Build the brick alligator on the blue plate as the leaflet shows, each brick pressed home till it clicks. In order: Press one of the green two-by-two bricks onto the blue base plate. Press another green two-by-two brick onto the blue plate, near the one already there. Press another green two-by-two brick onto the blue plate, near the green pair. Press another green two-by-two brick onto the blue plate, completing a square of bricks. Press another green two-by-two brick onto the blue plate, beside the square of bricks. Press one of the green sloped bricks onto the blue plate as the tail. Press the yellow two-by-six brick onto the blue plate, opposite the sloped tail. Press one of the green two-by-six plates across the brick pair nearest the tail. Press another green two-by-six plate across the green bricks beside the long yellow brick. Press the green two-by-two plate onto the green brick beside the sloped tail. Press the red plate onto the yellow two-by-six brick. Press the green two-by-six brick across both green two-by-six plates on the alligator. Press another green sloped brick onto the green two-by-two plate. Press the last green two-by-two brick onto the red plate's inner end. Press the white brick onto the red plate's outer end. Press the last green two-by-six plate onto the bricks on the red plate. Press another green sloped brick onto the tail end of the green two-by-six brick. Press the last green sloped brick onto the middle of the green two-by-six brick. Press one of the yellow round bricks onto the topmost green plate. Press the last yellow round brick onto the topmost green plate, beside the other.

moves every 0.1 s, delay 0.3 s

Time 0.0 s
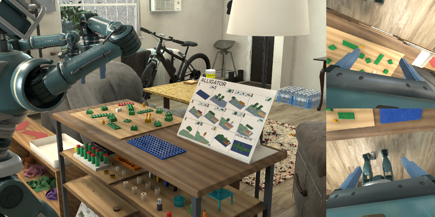C516 R429568617500600499572499431110e468527555 L390590700500600500427500569110e315545702

hold
B500500497
B501502490
B502504481
B503506471
B504507462
B505508452
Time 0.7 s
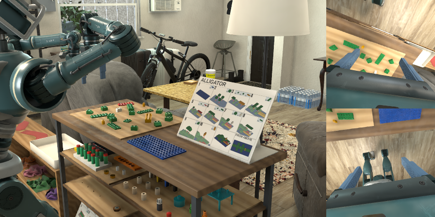C516 R429568615500600499570499429110e467527552 L393590700500600500429500571110e318545703

B506510445
B507511438
B508512432
B508513427
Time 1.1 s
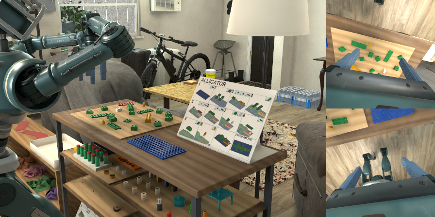C516 R432568609500600499562499421110e464527544 L406590697500600500438500578110e329545708

B509514423
B509514421
B509514419
B509514420
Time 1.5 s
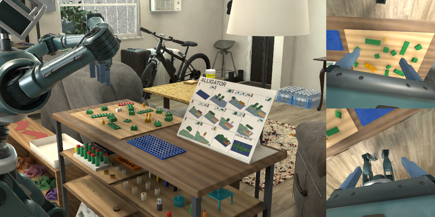C516 R436568597500600499544499410110e453527528 L428590689500600500456500590110e355545716

B509514420
B509514423
B508513427
B508512431
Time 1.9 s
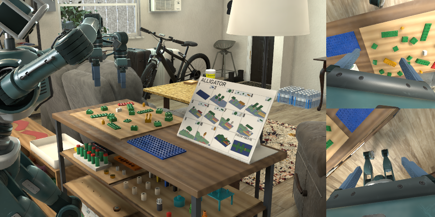C516 R437568583500600499521499402110e437527511 L452590674500600500479500598110e386545717

B507511436
B506510443
B505509451
B505508459
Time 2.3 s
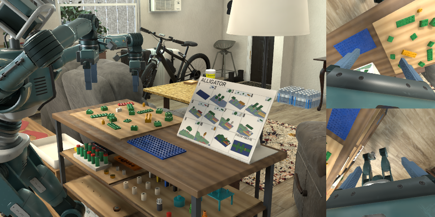C516 R434568570500600499499499400110e418527500 L469590656500600500501500600110e415545712

B504506468
B502504477
B501502487
hold
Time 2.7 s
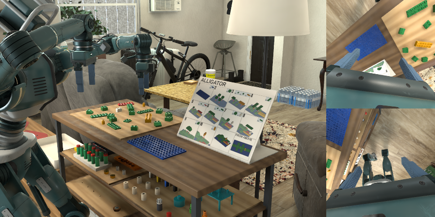C516 R431568562500600499484499401110e403527494 L479590641500600500516500599110e437545704

hold
L497503505500499500460 B500500500
L492507511500497500460
L485513522500494500460
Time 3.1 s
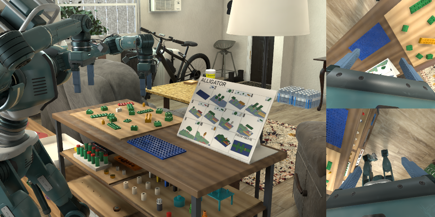C516 R431568560500600499482499402110e401527494 L480590639500600500518500598110e440545702

L479518531500491500460
L476521536500489500460
L473523539500489501460
L472523540500489501466
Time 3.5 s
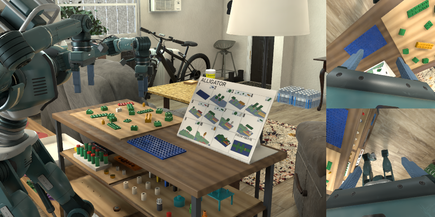C516 R431568560499600499482499402110e400527494 L474595647501600500510500600082e434549711

L473523540500489500500
L473523540501489500500
L472523540501488501500
L472523540500488501500
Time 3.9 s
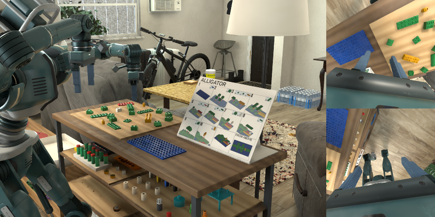C516 R431568560499600499482499402110e400527494 L464604662501600500495500600051e422554722

L473523540500489500500
L473523540500489500500
L472523540500489501500
L472524539501489501500e449511504
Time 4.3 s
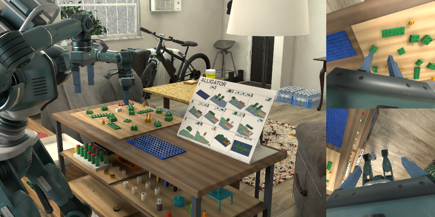C516 R431568560499600499482499402110e400527494 L450615682501600500476500597039e396562735

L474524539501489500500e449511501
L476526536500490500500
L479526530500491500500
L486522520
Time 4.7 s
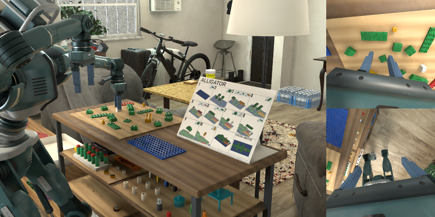C516 R431568560499600499482499402110e400527494 L440625697500600500462500592039e379565737

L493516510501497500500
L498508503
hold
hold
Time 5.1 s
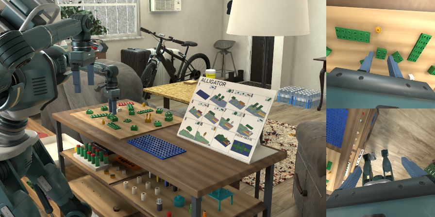C516 R431568560500600499482499402110e400527494 L432635708500600500452500588039e363567736

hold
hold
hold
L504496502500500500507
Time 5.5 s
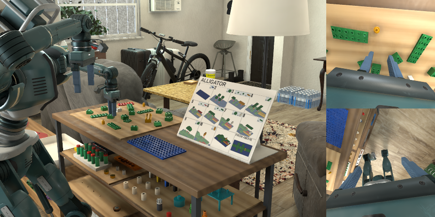C516 R431568560500600499482499402110e400527494 L432636708500600500451500587039e363566736

L510493505
L523493512
L534496517
L539500520499501500500
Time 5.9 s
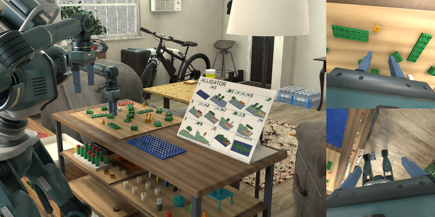C516 R431568560500600499482499402110e400527494 L434634709500600500451500587046e365566736

L538504520
L527506514
L516507508501500500500
L506504504
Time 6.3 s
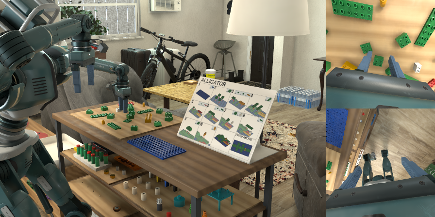C516 R431568560500600499482499402110e400527494 L448634716500600499452501588046e374565737

hold
L500500500
hold
L500501500
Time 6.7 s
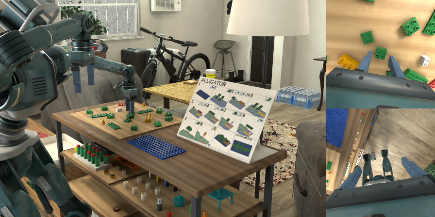C516 R431568560500600499482499402110e400527494 L454636719500600500452500588046e382564737

L500507500
L501513501
L501514501
L500512500500500500491
L500509500
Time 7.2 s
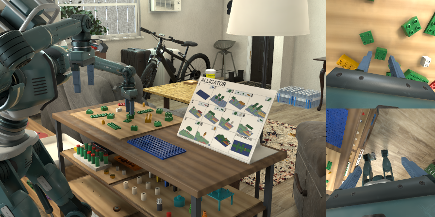C516 R431568560500600499482499402110e400527494 L454638719500600500452500588046e382564737

L500505500
hold
hold
L500500500500500500463
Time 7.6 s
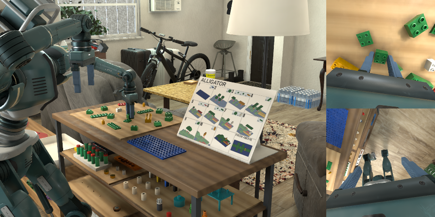C516 R431568560500600499482499402110e400527494 L454643719500600500452500588037e384564737

hold
hold
hold
L500499500
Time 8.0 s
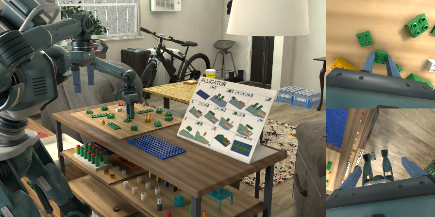C516 R431568560500600499482499402110e400527494 L454643719500600500452500588031e384564737

L500494500e497504499
L501487499
L503477493
L506472484500499500500
L512479470500498500500
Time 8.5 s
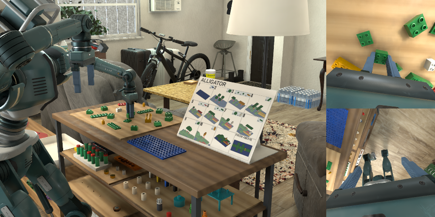C516 R431568560499600499482499402110e400527494 L454640719500600500452500588030e383565737

L518490457500498500500
L520497452500497500500
L520500452500497500500
L519501452499497500500
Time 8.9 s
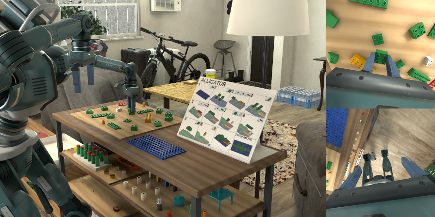C516 R431568560500600499482499402110e400527494 L458632710500600500451500587030e386564737

L519501452499497500500
L519500452500497500500e542493480
L519500452500498500500e542493477
L520500452500498499500e541495474
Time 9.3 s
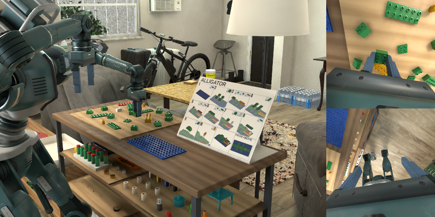C516 R431568560500600499482499402110e400527494 L466631689500600500447500585030e404562733

L519501452499497499500e538497472
L519500452499497500500e537496468
L519501452500497500500
L520501451500497499500
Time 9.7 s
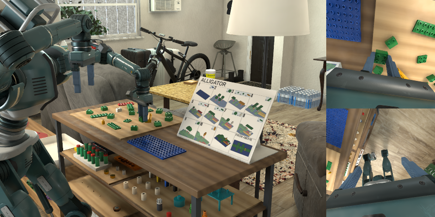C516 R431568560499600499482499402110e401526494 L475632668500600500444500583030e422560723

L519504452500497499500
L516511458499498500500
L513517466499498500500
L509517479
